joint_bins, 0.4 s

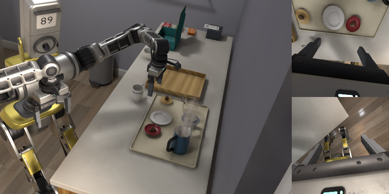R joints 134 39 -95 113 -50 98 -105, 317 -127 272, 0 0 -100, 0 -100 0, 110. L joints 142 69 -122 103 -69 103 -129, 379 363 216, -1 0 -100, 33 -94 0, 104. Torso joints 309. Base. Camera 1074 -564 1005, -50 63 -59, 73 68 10

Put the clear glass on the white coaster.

128 128 128 128 128 128 128 255 109 136 115 80 104 113 96 241 128 128 128 128
